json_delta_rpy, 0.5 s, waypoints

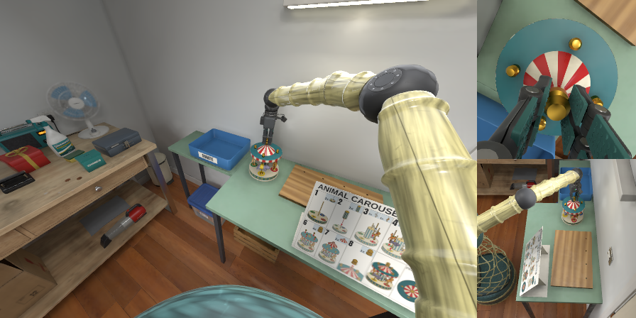R 921 72 240, 0 0 -100, -100 0 0, 23. Camera 133 22 711, 76 21 -62, 27 -96 0

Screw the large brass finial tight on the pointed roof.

{"arm": {"position": {"x": 0.1, "y": 0.7, "z": -1.4}, "rotation": {"roll": 0.1, "pitch": 0.1, "yaw": -62.4}, "grip": 0.11}}
